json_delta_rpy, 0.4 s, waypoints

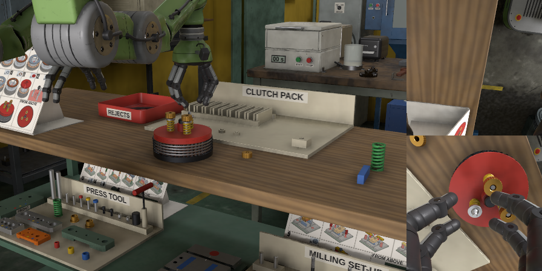R 568 -87 1037, 0 0 -100, -84 54 0, 37, tips 18 -26 147, 18 27 146, -18 26 146, -18 -26 147. L 468 220 1037, 0 -1 -100, -100 -9 0, 126, tips 18 91 135, 18 -91 136, -18 -90 136, -18 91 136. Base. Camera -449 -799 1302, 80 54 -28, 55 -83 -2

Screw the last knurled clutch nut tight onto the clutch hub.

{"right": {"position": {"x": 42.2, "y": -94.8, "z": -7.7}, "rotation": {"roll": -0.2, "pitch": -0.1, "yaw": -18.2}, "grip": 0.30, "thumb": {"thumb_x": -0.2, "thumb_y": -0.7, "thumb_z": 0.0}, "index": {"index_x": 0.0, "index_y": 0.9, "index_z": -0.1}, "middle": {"middle_x": 0.0, "middle_y": -0.3, "middle_z": 0.1}, "ring": {"ring_x": 0.0, "ring_y": -0.2, "ring_z": 0.1}}, "left": {"position": {"x": 0.7, "y": -0.9, "z": 0.0}, "rotation": {"roll": 0.1, "pitch": 0.1, "yaw": 0.0}, "thumb": {"thumb_x": 0.1, "thumb_y": -0.1, "thumb_z": 0.0}, "index": {"index_x": 0.0, "index_y": 0.6, "index_z": -0.5}, "middle": {"middle_x": 0.0, "middle_y": -0.3, "middle_z": -0.2}, "ring": {"ring_x": 0.0, "ring_y": -0.3, "ring_z": -0.2}}}
